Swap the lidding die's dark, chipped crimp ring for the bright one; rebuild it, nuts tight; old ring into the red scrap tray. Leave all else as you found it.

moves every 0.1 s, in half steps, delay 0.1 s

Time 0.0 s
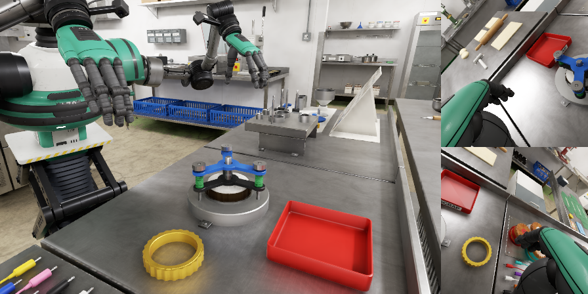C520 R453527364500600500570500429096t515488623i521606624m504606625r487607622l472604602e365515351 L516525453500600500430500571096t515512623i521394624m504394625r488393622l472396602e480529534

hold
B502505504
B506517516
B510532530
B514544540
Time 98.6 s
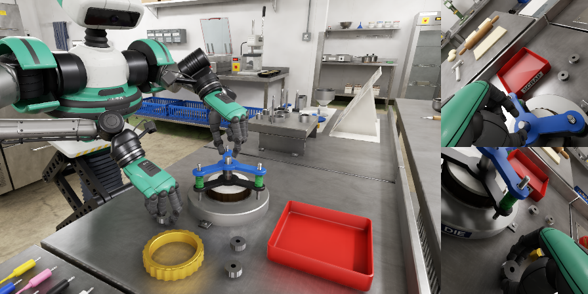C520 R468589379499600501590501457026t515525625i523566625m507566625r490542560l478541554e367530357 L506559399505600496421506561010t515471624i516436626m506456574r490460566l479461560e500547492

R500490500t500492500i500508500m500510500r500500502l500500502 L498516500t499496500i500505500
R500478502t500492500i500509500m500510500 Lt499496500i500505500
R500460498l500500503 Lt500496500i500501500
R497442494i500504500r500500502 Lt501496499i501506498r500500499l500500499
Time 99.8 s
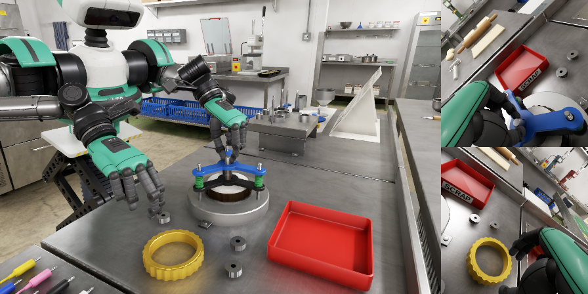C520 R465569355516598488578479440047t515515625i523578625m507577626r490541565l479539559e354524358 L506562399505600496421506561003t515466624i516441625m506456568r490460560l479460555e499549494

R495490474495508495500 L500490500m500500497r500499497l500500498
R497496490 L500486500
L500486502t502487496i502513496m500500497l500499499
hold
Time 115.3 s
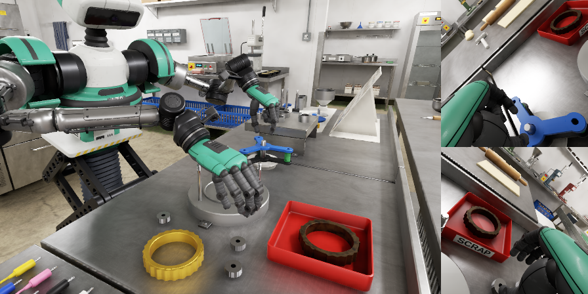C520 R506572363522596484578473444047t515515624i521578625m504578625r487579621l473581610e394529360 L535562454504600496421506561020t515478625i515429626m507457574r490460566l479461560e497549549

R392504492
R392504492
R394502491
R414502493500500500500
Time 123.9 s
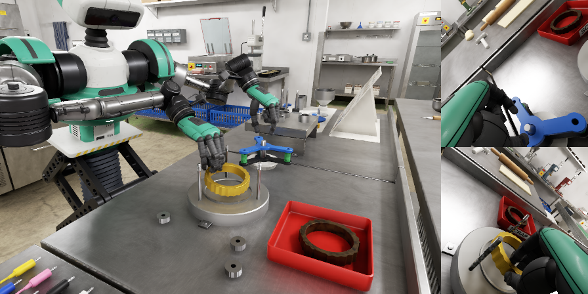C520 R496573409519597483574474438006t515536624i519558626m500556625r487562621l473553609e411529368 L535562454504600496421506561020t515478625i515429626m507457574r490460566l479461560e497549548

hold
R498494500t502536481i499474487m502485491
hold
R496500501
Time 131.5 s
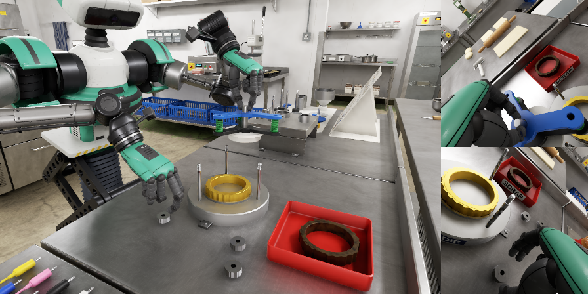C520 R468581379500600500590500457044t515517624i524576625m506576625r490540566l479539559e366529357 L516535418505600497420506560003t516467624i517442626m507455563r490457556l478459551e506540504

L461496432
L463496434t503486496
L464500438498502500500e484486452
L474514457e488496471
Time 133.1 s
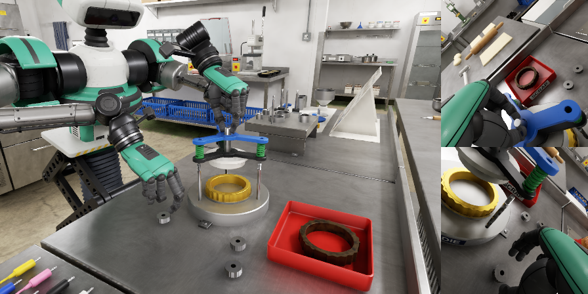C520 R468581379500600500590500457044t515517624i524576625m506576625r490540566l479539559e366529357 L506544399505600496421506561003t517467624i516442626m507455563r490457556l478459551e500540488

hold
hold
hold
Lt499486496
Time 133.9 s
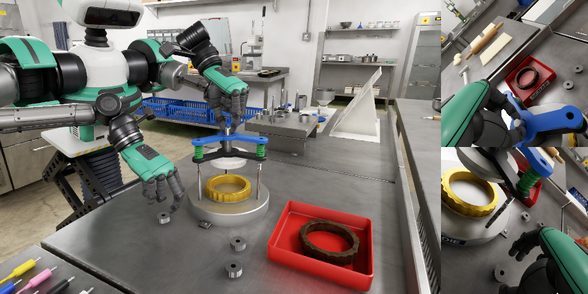C520 R468581379500600500590500457044t515517624i524576625m506576625r490540566l479539559e366529357 L506544399505600496421506561004t515467624i516442626m507455563r490457556l478459551e500540488

hold
hold
hold
L498500502500504500500
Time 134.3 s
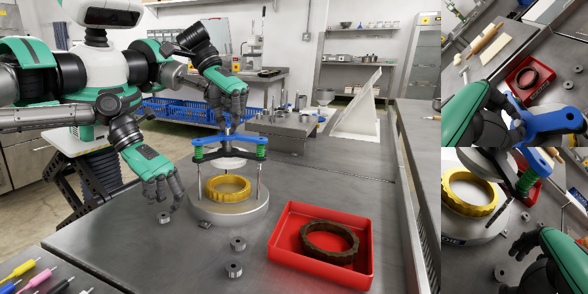C520 R468581379500600500590500457044t515517624i524576625m506576625r490540566l479539559e366529357 L506544399505600496421506561004t515467624i516442626m507455563r490457556l478459551e500540488

L496506501500506500500
L496510501
L498512500
L498512502
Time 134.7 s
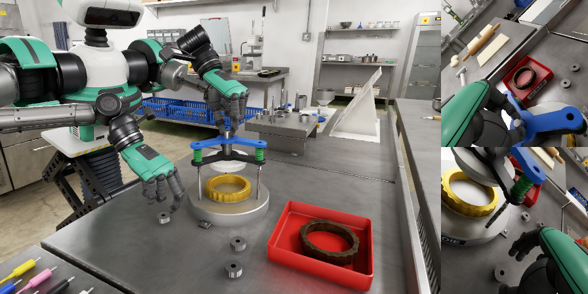C520 R468581379500600500590500457044t515517624i524576625m506576625r490540566l479539559e366529357 L505546399505600496423506563003t515467624i516442626m507455563r490457556l478459551e500541489

L498510502
hold
hold
hold
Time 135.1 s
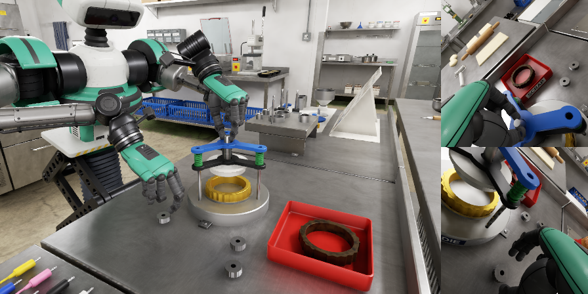C520 R468581379500600500590500457044t515517624i524576625m506576625r490540566l479539559e366529357 L505548399505600496423506563003t515467624i516442626m507455563r490457556l478459551e500543490

L498506500
L500516500
L500522502
L500520502
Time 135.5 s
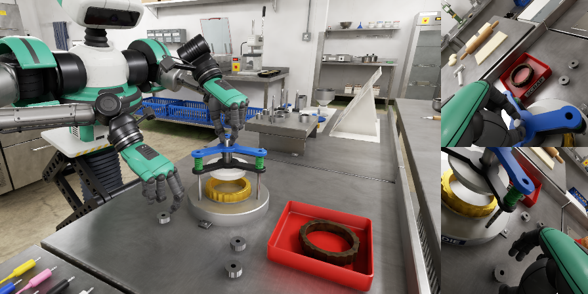C520 R468581379500600500590500457044t515517624i524576625m506576625r490540566l479539559e366529357 L505551399505600496423506563003t515467624i516442626m507455563r490457556l478459551e500544490

L498520500
L498516500
L498512500
L500512502
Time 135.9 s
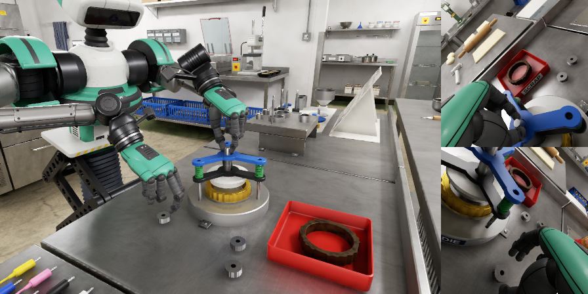C520 R468581379500600500590500457044t515517624i524576625m506576625r490540566l479539559e366529357 L506556399505600496423506563003t515467624i516442626m507455563r490457556l478459551e500546492

L500516502
L498516502
L498514500
L500510500
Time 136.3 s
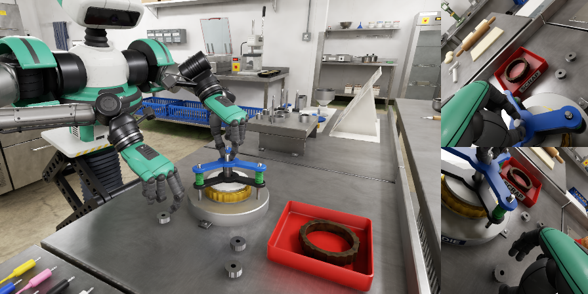C520 R468581379500600500590500457044t515517624i524576625m506576625r490540566l479539559e366529357 L506560399505600496423506563003t515467624i516441626m507455563r490457556l478459551e499548493

L500504502t502486495
L498498502
hold
hold
R500506500t500505500i500495500m500495500 L498498502t501493498i501507498
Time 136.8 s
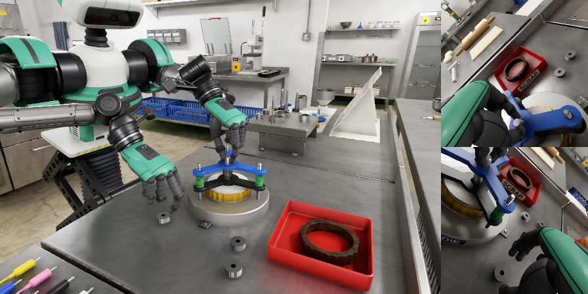C520 R468581379500600500590500456044t515517624i524576625m506576625r490540566l479539559e366529357 L506562399505600496423506563003t515466624i516441626m507455563r490457556l478459551e499549494

R500516500500498500500 Lt500500501i500501500
R500526502t500505500m500495500 Lt500501500i500499500
R500532502t500504500i500495500m500495500 Lt500502500i500499500
R500530500t500504500m500495500 L500498500t500502499i500499499
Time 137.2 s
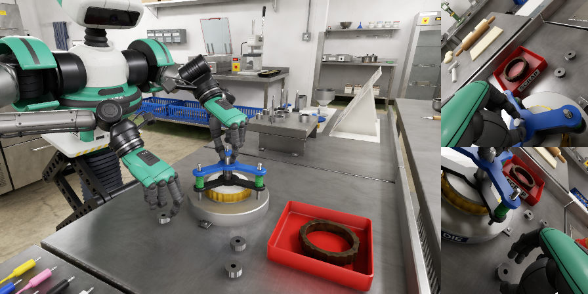C520 R468585379500600500590500457034t515522624i523571625m506571625r490540566l479539559e366530357 L506561399505600496423506563006t515468625i515439626m507455563r490457556l478459551e499549494

R500522500t500504500i500495500m500495500 L500496500t500503500i500498500
R500510502t500505500i500495500m500495500 L500482500t500508500i499491499m500500503r500501504l500500502
Rt500505500i500495500m500495500 L501466504t500508500i499490500m500501504l500501503e507480495
Rt500500499i501500500m500498500 L507454519i500493500m499501508r500502507l501502506
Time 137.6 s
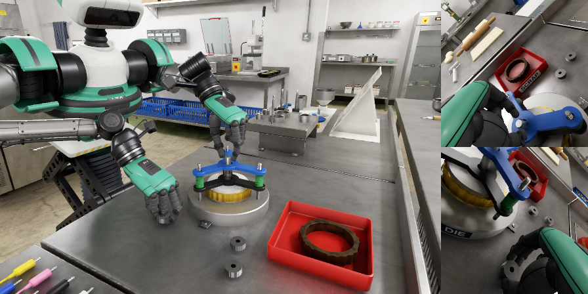C520 R468589379500600500590500457024t515526625i524565625m506565625r490540566l479539559e367532357 L506559399505600496423506563014t515473624i515433625m507456565r490458558l478459552e499549493

R500500500t500505498i500499499m500499499 L515450540m499501507
Rt500506498r500500497l500500498 L525456569m500500503r500499503l500500503
Ri499498499m500499499 L532466589m500500502r500500502l500500502
Rr500500497l500500497 L537472598m500500502r500500502l500500502
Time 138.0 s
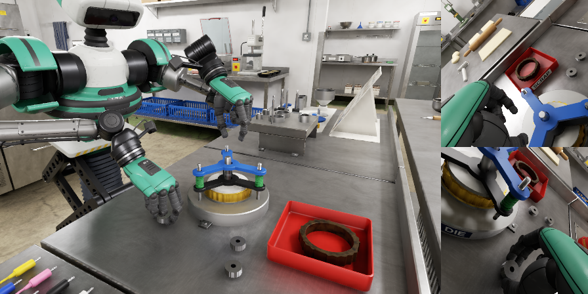C520 R468589379500600500590500457023t515527624i524565625m506565625r490540564l479540558e367532357 L509550410505600496423506563020t515477624i515429626m506457571r490459563l478460557e502545498

R500496500m500497500r500501497 L537474600r500501502e517494587
R500488500m500497499l500501498 L537474598502500500500m500499502e511490589
R498474500t501504500 L537472598
R498450500 L535470598
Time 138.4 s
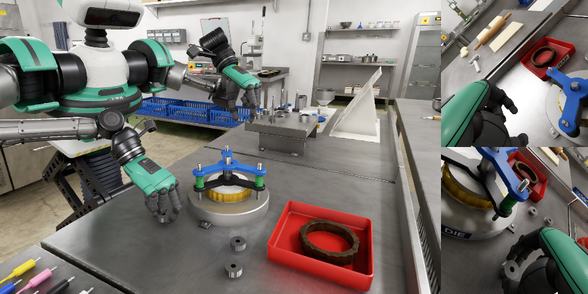C520 R468588379500600500590500457023t515527624i524565625m507564625r490541561l478540555e367532357 L517544430505600496423507563020t515477624i515429626m506457574r490459566l478461559e506545516

R498432502502500500500 L535474600
R500412502 L537472598
R500404502 L537472598
R507404509e518466496 L535472596
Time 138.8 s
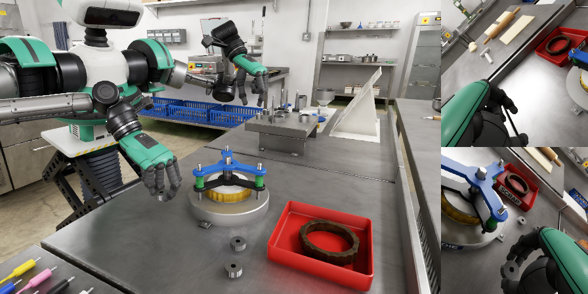C520 R468572379500600501590500457023t515526625i524565625m507564625r490541561l478541555e366527357 L525538451505600496423506563020t515477624i515429626m506456574r490459566l478461559e504542535

R517412520500498500500e532468496 L532474591
R528430533500486500500 L525480571e475472570
R540454543500474500500 L518486548
R551476554500468500500 L509494523
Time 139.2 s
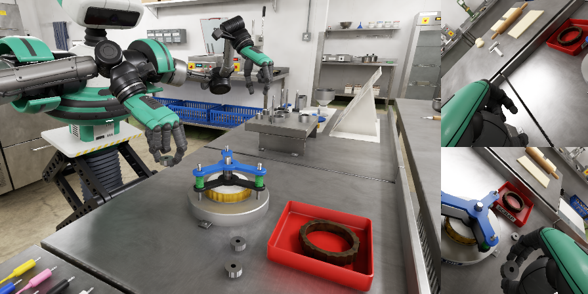C520 R473556384500600500593500463023t515526625i524565625m507564625r490541561l478541555e372521356 L531533469505600496423506563020t515477624i515429626m506456574r490459566l478461559e499537553

R558490563500466500500 L503498506
R563496569500466500500
R566498572500466498500 L500500500500500498500
R564498574500466498500
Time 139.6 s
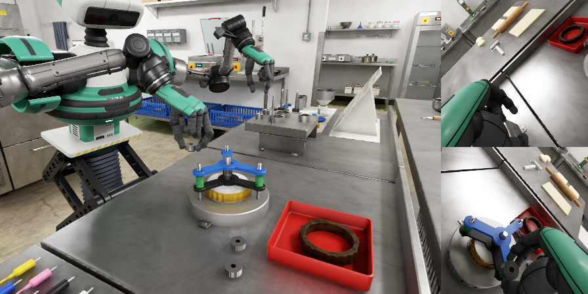C520 R485554397500600500599500487023t515526625i524565625m507564625r490541561l478541555e386521357 L532533470505600496423506563020t515477624i515429626m506456574r490459566l478461559e498536556

R564498572500464500500
R563498571502466498500 L500498500
R559500567502468498500
R545506549500476498500
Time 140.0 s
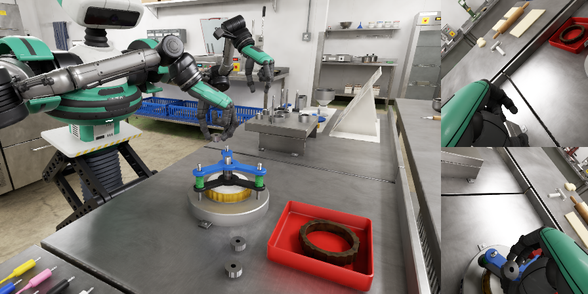C520 R499553413500600500599500513023t515526625i524565625m507564625r490541561l478541555e403522363 L532533470506600496423507563020t515477624i515429626m506456574r490459566l478461559e498536556

R526508529500486500500
R510506513
hold
R500500498500500498500
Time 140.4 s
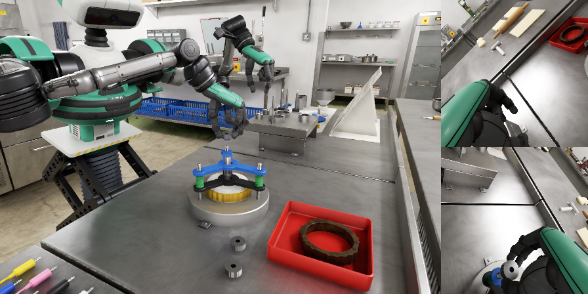C520 R504555419500600500598500522023t515526625i524565625m507564625r490541561l478541555e411522367 L532533470506600496423507563020t515477624i515429626m506456574r490459566l478461559e498536556

Rt500505499i500498500m500499500
hold
hold
R498506500
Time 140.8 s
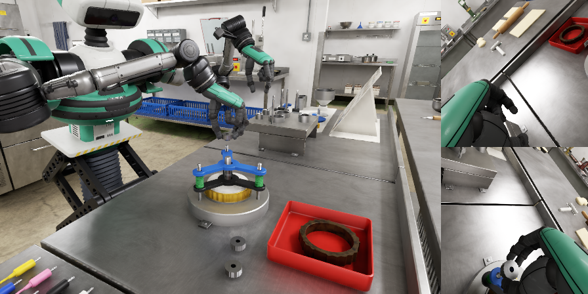C520 R504555418500600500598500522023t515527624i524565625m507564625r490541561l478541555e411522367 L532533470505600496423507563020t515477624i515429626m506456574r490459566l478461559e498536556

R498512498
R496516499
R498514498
R498512500
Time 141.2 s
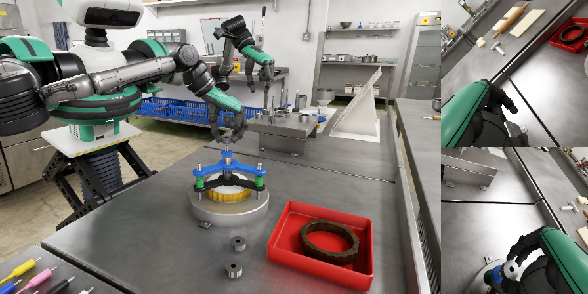C520 R504558418500600500598500522023t515527624i524565625m507564625r490541561l478541555e410524367 L532533470505600496423507563020t515477624i515429626m506456574r490459566l478461559e498536556

R500510500
hold
hold
R498500500
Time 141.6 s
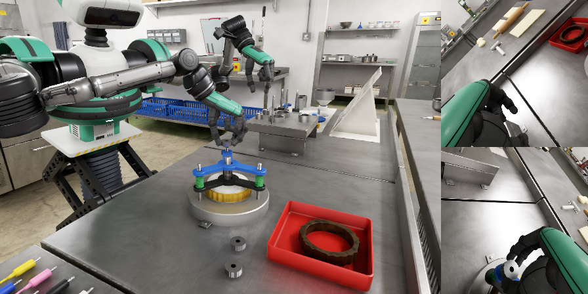C520 R504560418500600500598500522023t515527624i524566625m507565626r490541561l478541555e410525366 L532533470505600496423507563020t515477624i515429626m506456574r490459566l478461559e498536556

hold
hold
R500502500500506500500m500497499
R500506500500514500500
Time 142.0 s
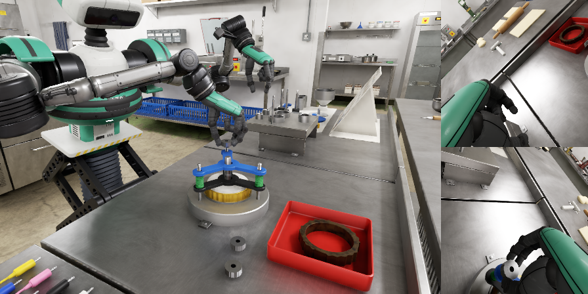C520 R504560418500600500598500522023t515527624i524566625m507565626r490541561l478541555e409525366 L532533470505600496423507563020t515477624i515429626m506456574r490459566l478461559e498536556

R500508500500520500500
R500508500500524500500
R500508500500522500500
R498506500500520500500
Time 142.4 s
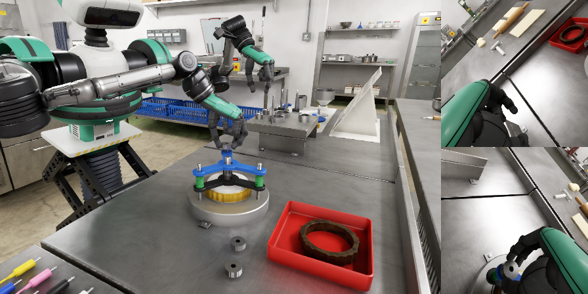C520 R504562418500600500600500507023t515527624i524566625m507564625r490541561l478541555e410525367 L532533470505600496423507563020t515477624i515429626m506456574r490459566l478461559e498536556

R498504500500536502500
R498504500500556502500
R498502500498564502500
R500502502498566500500
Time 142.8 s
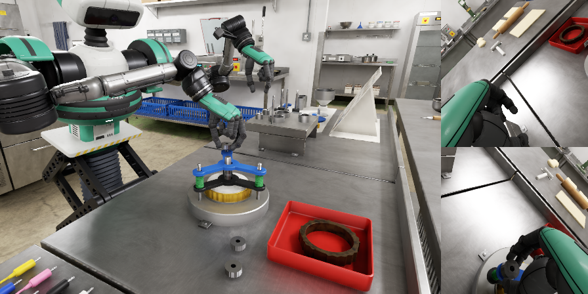C520 R504562418500600501597500476023t514527624i524566625m507564625r490541561l478541555e413524368 L532533470506600496423507563020t515477624i515429626m506456574r490459566l478461559e498536556

R500502502500568500500
R498502500500562500500
R500502500498540502500
hold
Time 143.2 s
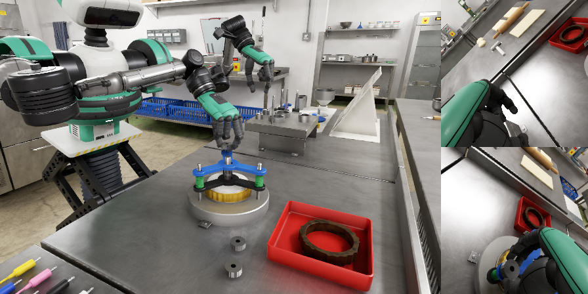C520 R504562418501600500577500436023t514527624i524565625m507564625r490541561l478541555e421522374 L532533470506600496423507563020t515477624i515429626m506456574r490459566l478461559e498536556

Rt503504499
hold
R500502500500500500500t502504499m500498499
R500500502t500501500i500499500m500499500
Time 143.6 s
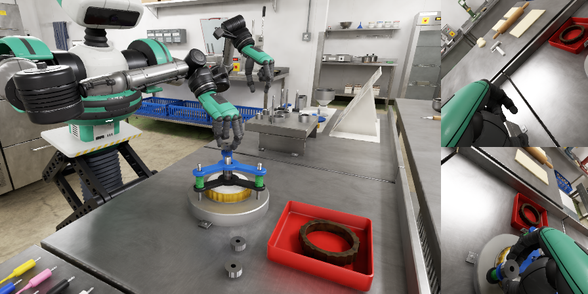C520 R504562418500600500575500434023t515527624i524565625m507564625r490541561l478541555e422522376 L531533470506600496423507563020t515477624i515429626m506456574r490459566l478461559e498536556

Rt499500500i500501500m500501500
R500498500t499499500i500502500m500502500
R498496500t500498500i500502500m500502500
R500494500t500497500i500503500m500503500
R498494498500498500500t500494500i500505500m500507500r500500501l500500501
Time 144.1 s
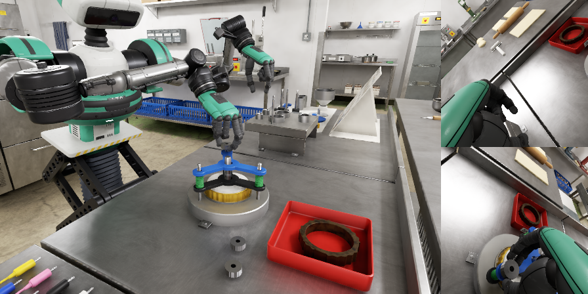C520 R504562418500600500575500434027t514525624i524567625m507566625r490541561l478541555e422521376 L532533470505600496423507563020t515477624i515429626m506456574r490459566l478461559e498536556

R488498483500490500500t501496500i500505500r500500502l500500502
R482500466500482500500r500499503
R505500461502478500500r500499503l500500502
R533500472502476500500r500499503
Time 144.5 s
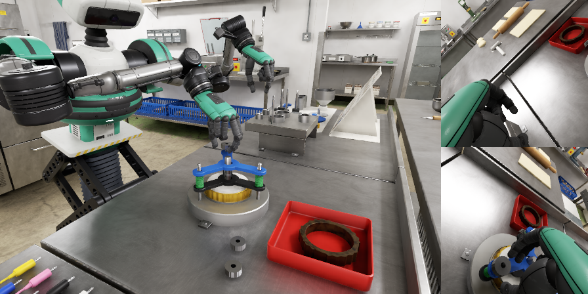C520 R502561414500600500581500441037t514521624i524573625m507572625r490541563l478540557e418521372 L532533470505600496423507563020t515477624i515429626m506456574r490459566l478461559e498536556

R541500505500476500500r500500502
R533500536500476500500l501500501
R527498555500476498500r500500501
R520498562502476498500t511503501l500499501
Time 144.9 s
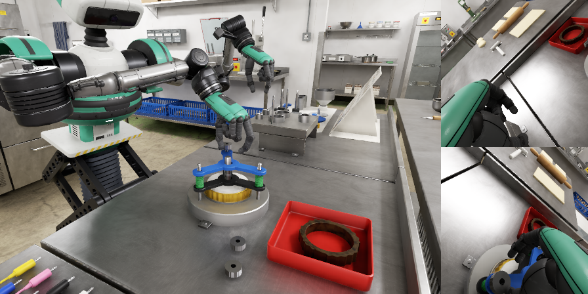C520 R509562415499600500590501456041t503516623i524573625m507573625r490540566l478540558e419521373 L531533470506600496423507563020t515477624i515429626m506456574r490459566l478461559e498536556

R480498565502476498500t518509501l500499501
R442500550500480498500t516515500
R436500502500486500500t504506500
R456498455500492500500t497500500
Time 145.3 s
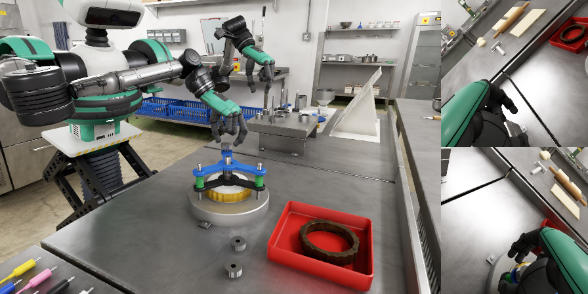C520 R503562426500600500596500472036t520522624i524573625m507573625r490540566l478539559e419522373 L532533471505600496423507563020t515477624i515429626m506456574r490459566l478461559e498536556

R473498431m499499500
R486502423m497490498
R525502444m498488497
R566500477i497490499m499497499
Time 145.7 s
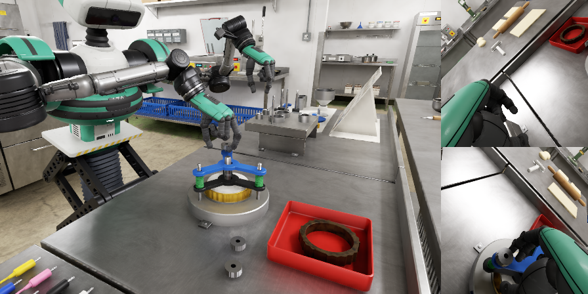C520 R500562413500600500597500474039t516521624i525577626m507573625r490540566l478539559e409522366 L532533470505600496423507563020t515477624i515429626m506456574r490459566l478461559e498536556

R562500514i499498500m500501500
R535500540
R517498552
R508498561
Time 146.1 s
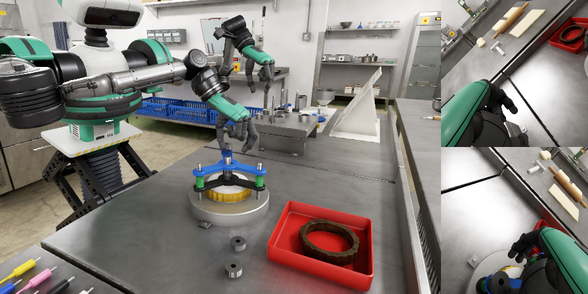C520 R509562415499600500596501474042t504516623i523572625m506573625r490540566l478539559e416522371 L532533470506600496423507563020t515477624i515429626m506456574r490459566l478461559e498536556

R474498564t517508501
R442498548t518515501
R441500497t505506500
R460500453t498500500
